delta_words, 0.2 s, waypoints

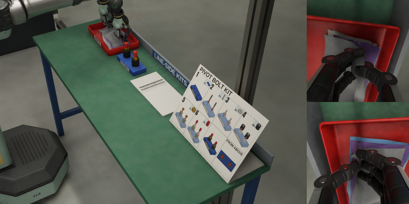R -167 1173 1987, 15 98 9, -86 18 -48, 0, tips 0 -7 143, 23 6 144, 0 11 146, -23 5 144. L -261 1164 2136, 15 99 9, 85 -17 50, 0, tips 0 4 144, 23 4 143, 0 -13 150, -23 2 144. Base. Camera 1224, 0 64 77, 100 0 0

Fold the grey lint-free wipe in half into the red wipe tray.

R right 0 tipaway 0 open 7t500492501i500510502m500504500r500511502 L right 0 open 1t500509499i500483503m500501496r500486502 B500500500
